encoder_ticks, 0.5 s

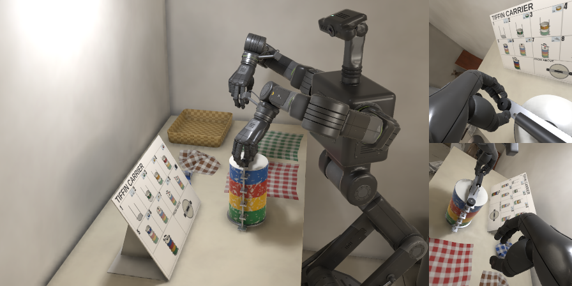R joints 110 73 -72 134 106 -75 22, 316 -193 337, 0 1 -100, 71 71 1, 30, tips 15 24 124, 24 70 126, 7 70 126, -10 40 66, -22 39 60. L joints 120 30 -102 125 79 -98 120, 401 109 266, 0 0 -100, -87 -48 0, 21, tips 15 -29 124, 24 -66 125, 6 -65 126, -10 -40 66, -21 -39 60. Torso joints 297. Base. Camera 793 1328 954, -21 -87 -44, -97 23 0
3299,2878,1229,3574,3252,1189,2298,30,15,24,124,24,70,126,7,70,126,-10,40,66,-22,39,60,3417,2391,890,3465,2952,936,3410,21,15,-29,124,24,-66,125,6,-65,126,-10,-40,66,-21,-39,60,297,0,0,2048

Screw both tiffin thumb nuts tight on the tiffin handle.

3299,2878,1229,3575,3252,1189,2298,30,15,25,124,24,70,126,7,70,126,-10,40,66,-21,39,60,3417,2396,892,3471,2947,944,3396,4,16,-39,122,23,-62,124,6,-60,124,-10,-40,62,-21,-40,56,297,0,0,2048
